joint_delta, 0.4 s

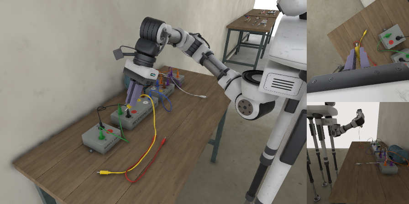R joints 26 111 -61 112 -69 86 24, 576 304 314, 13 37 -92, 94 -33 0, 12. Torso joints 593. Base. Camera 229 742 646, 44 -73 -52, -85 -52 0

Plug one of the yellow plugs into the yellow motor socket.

R592475560493593646307488 B500500500
